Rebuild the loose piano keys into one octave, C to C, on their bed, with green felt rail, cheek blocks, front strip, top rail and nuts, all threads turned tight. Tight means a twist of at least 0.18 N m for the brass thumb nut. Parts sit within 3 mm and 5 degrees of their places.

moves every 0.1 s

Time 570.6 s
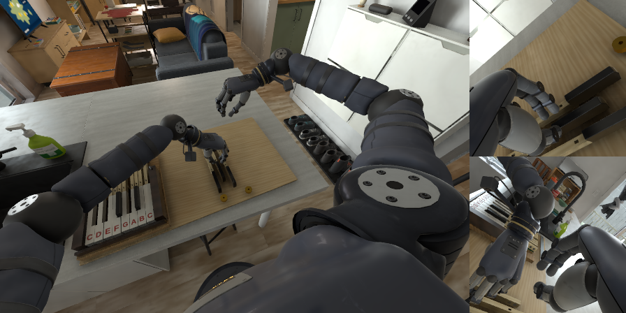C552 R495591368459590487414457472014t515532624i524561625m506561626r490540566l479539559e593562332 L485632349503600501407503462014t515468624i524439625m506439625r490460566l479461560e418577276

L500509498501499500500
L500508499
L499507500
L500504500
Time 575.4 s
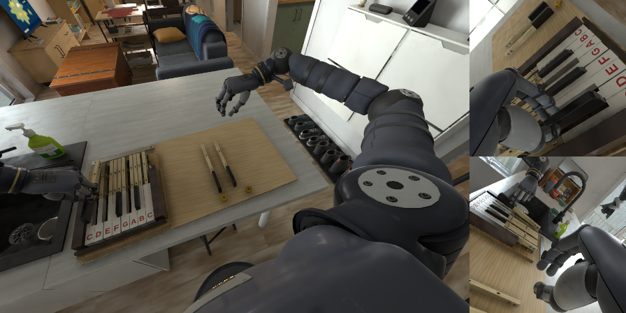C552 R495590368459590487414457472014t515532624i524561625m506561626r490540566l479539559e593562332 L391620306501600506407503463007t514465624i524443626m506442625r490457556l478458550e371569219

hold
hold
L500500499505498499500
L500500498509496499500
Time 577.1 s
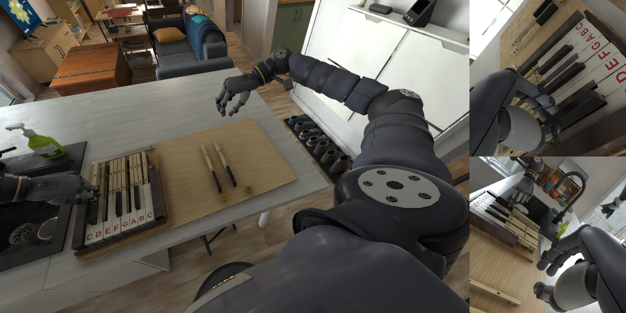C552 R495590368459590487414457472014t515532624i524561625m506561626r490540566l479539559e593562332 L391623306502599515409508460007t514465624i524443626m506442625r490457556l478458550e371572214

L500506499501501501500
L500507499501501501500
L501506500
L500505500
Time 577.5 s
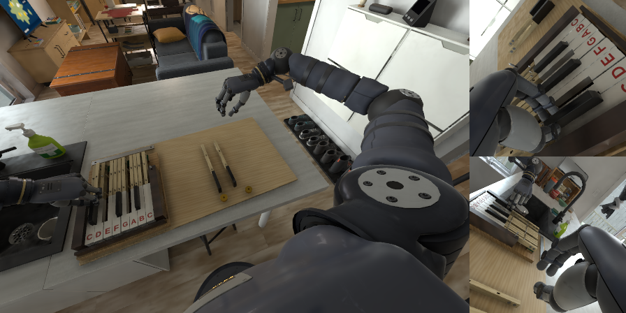C552 R495590368459590487414457472014t515532624i524561625m506561626r490540566l479539559e593562332 L391626306501599516408507461007t514465624i524443626m506442625r490457556l478458550e371573214

L500504500t501490497i500505499m500505498
Lt500496499i500502499m500502499
Lt500501500i500499500m500499500
Lt500502500i499498500m500498500
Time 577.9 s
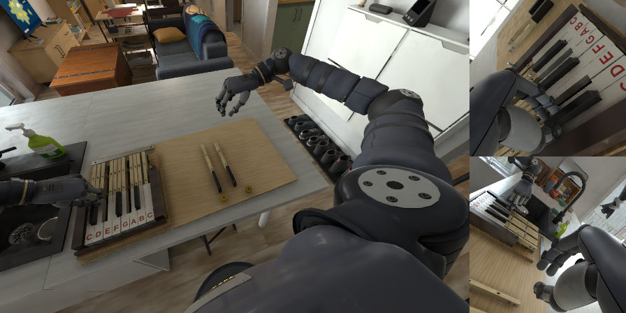C552 R495590368459590487414457472014t515532624i524561625m506561626r490540566l479539559e593562332 L391627306501599516408507461010t514466625i524442626m506441625r490457556l478458550e372573214

Lt500502500i499498500m500498500
hold
Li500499500
Li500498500r500502504l501502504
Ll500501503
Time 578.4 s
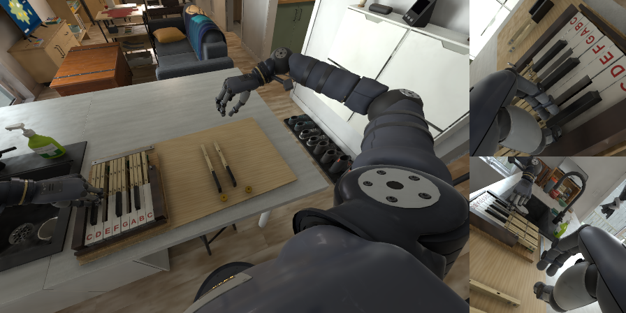C552 R495590368459590487414457472014t515532624i524561625m506561626r490540566l479539559e593562332 L391627306501599516408507461013t514468624i523440626m506439625r490458557l478459551e372573214

Lt501500500i500499500r500502507l501502505
Lr500500504l500501503
L500499500r500500504
L500495500l500500502
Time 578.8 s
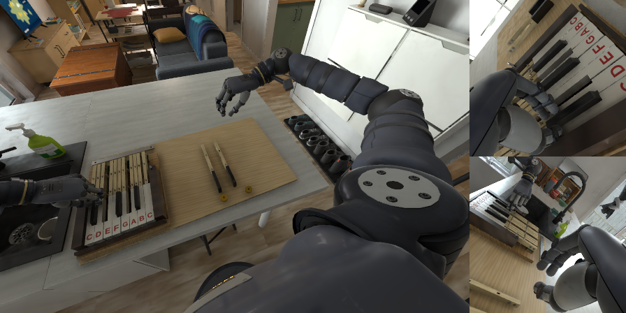C552 R495590368459590487414457472014t515532624i524561625m506561626r490540566l479539559e593562332 L391626306501599516408507461014t515468624i523438626m506439625r490459563l478461556e372573214

L501491501r500500502
L506486503r500500502e498491503
L514484507499500500500l500500502
L527486515498500500500r500501501
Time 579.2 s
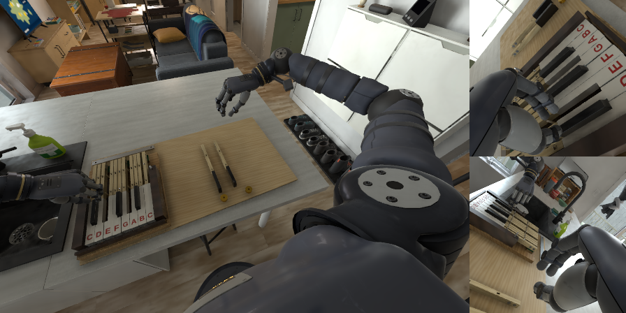C552 R495590368459590487414457472014t515532624i524561625m506561626r490540566l479539559e593562332 L393621307501599515408507460014t515468624i523438626m506439625r490459566l478461558e371570215

L539491522
L549497528498501499500l501500501
L555503530497501499500e511502540
L558505532497500500500
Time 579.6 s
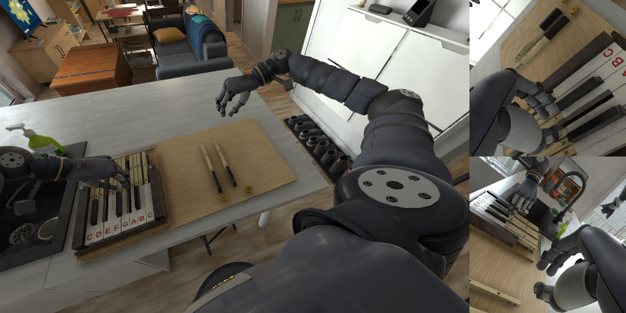C552 R495590368459590487414457472014t515532624i524561625m506561626r490540566l479539559e593562332 L413620318502599512408506461014t515468624i523438626m506439625r490460566l479461560e374572229

L558504532498500500500
L558504532498501499500
L558503532498501499500e527502546
L558504532497500500500e531500546
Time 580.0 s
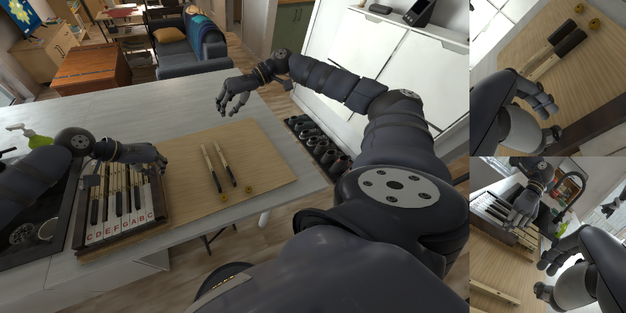C552 R495590368459590487414457472014t515532624i524561625m506561626r490540566l479539559e593562332 L438622331503600507408505462014t515468624i523438626m506439625r490460566l479461560e384573249

L558504532498500500500e536500546
L558505532498500499500e540501543
L556505531498500499500
L549509527498501500500
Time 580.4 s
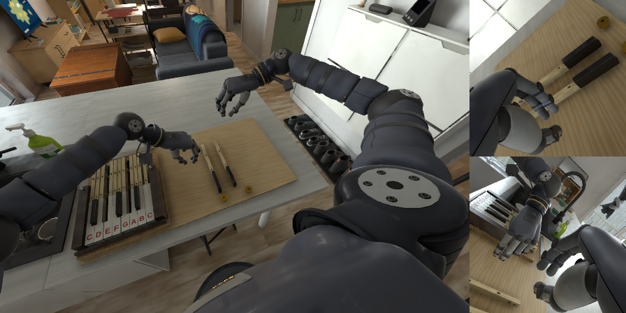C552 R495590368459590487414457472014t515532624i524561625m506561626r490540566l479539559e593562332 L463624345503600503408504462014t515468624i523438626m506439625r490460566l479461560e401573267

L540513522499501500500
L526517514
L514518507
L504515503
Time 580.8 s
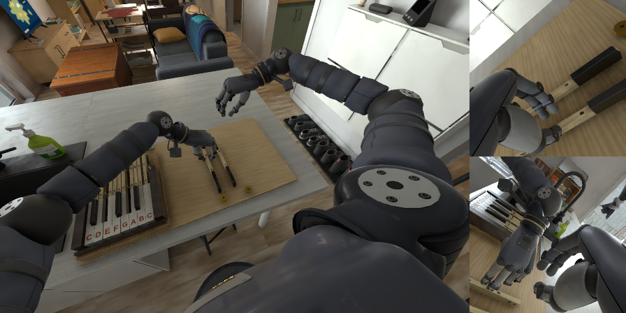C552 R495590368459590487414457472014t515532624i524561625m506561626r490540566l479539559e592562332 L475631351503600501407503462014t515468624i523438626m506439625r490460566l479461560e415576274

L500511501500500500500
hold
hold
hold
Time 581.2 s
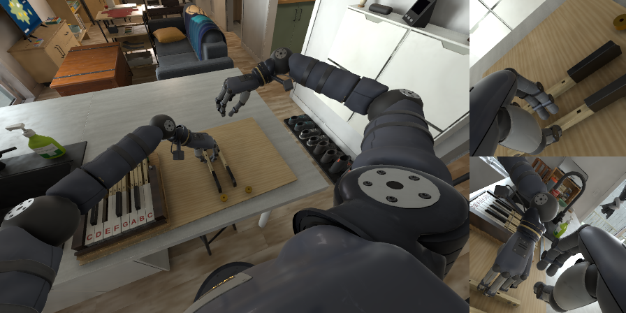C552 R495590368459590487414457472014t515532624i524561625m506561626r490540566l479539559e593562332 L476634352503600501407503462014t515468624i523438626m506439625r490460566l479461560e416578275

hold
hold
hold
L500504500
L500507500
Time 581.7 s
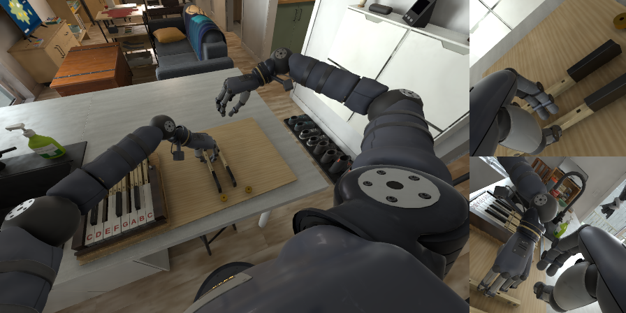C552 R495590368459590487414457472014t515532624i524561625m506561626r490540566l479539559e593562332 L476635352503600501407503462014t515468624i523438626m506439625r490460566l479461560e416578275

L500509499
L500508499
L500507499
L500505500
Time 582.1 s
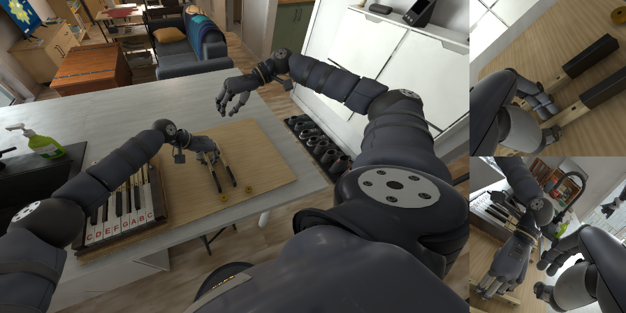C552 R495590368459590487414457472014t515532624i524561625m506561626r490540566l479539559e593562332 L476638352503600501407503462014t515468624i523438626m506439625r490460566l479461560e417580274

hold
hold
Lt500495500i500505500m500504500
Li500506500m500505500
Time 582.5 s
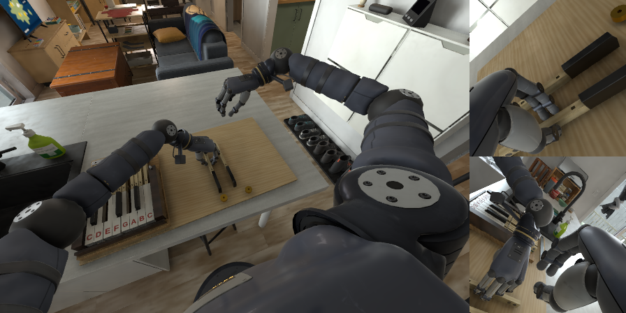C552 R495590368459590487414457472014t515532624i524561625m506561626r490540566l479539559e593562332 L476638352503600501407503462010t515466625i523441626m506441626r490460566l479461560e418580274

Lt500495500i500506500m500505500
Lt500497499i500502499m500501499
Lt501492497i500504498m500503498r500500499l500500499
Lt501486495i499506497m500505497r500500497l500500497
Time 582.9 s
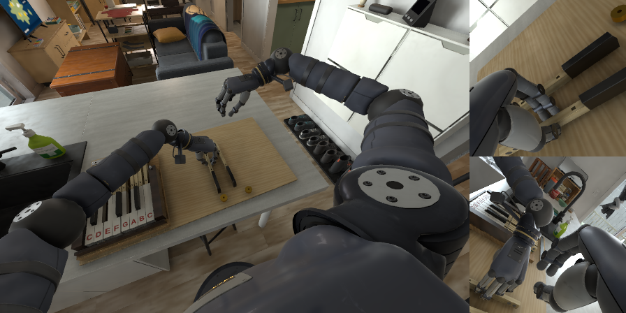C552 R495590368459590487414457472014t515532624i524561625m506561626r490540566l479539559e593562332 L476638352503600501407503462007t515465625i524443626m506442625r490460566l479461559e418580274

Lt501484494i499507497m499507497
Lt501485495r500500497l501500497
Li498508497r500500497
Lm500507497l501500498
Lt502486495r500500497l500500498
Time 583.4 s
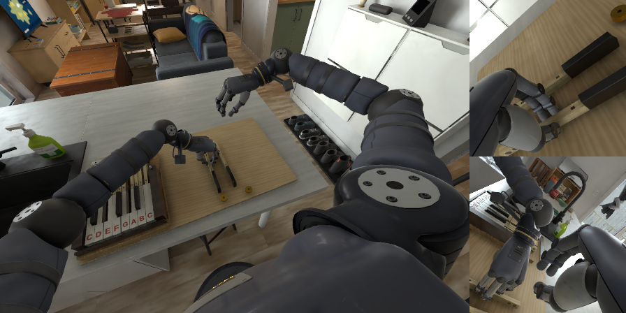C552 R495590368459590487414457472014t515532624i524561625m506561626r490540566l479539559e593562332 L476638352503600501407503462006t515464624i524443625m506442625r491460561l479461555e418580274

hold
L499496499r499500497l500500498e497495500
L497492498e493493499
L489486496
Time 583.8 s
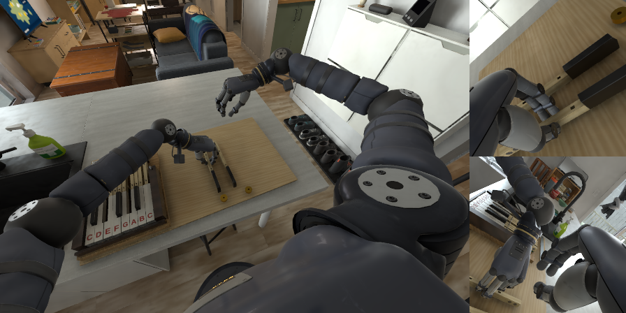C552 R495590368459590487414457472014t515532624i524561625m506561626r490540566l479539559e593562332 L475637351503600501407503462006t515464624i524443625m506442625r490461558l479460553e416579274

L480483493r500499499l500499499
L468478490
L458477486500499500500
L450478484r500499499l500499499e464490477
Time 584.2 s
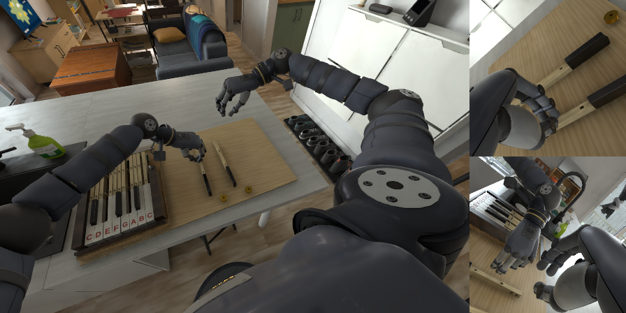C552 R495590368459590487414457472014t515532624i524561625m506561626r490540566l479539559e593562332 L462628348503600502408503462000t516456622i523447624m506447623r490460557l479459552e405575269

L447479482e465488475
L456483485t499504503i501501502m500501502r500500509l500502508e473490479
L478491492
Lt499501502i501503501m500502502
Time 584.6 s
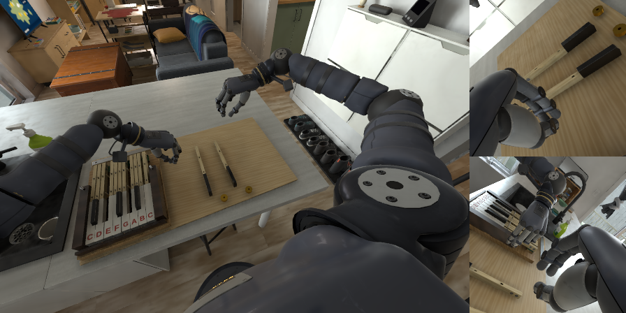C552 R495590368459590487414457472014t515532624i524561625m506561626r490540566l479539559e593563333 L446621342503600502408504461000t515459624i524447626m506448625r490460564l478461558e394572261

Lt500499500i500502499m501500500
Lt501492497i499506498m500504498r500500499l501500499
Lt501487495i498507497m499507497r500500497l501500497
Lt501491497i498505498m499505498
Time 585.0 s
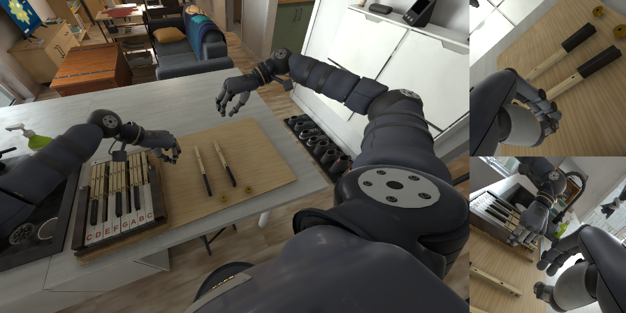C552 R495590368459590487414457472014t515532624i524561625m506561626r490540566l479539559e593562332 L446621342503600501408503462000t515457624i524450625m506450625r490460565l479461558e394572261

L501500500t500497499i499502499m500502499r500500497l501500497
L505503502r500500497
L511506503500501500500l500499498
L519511505r500499498
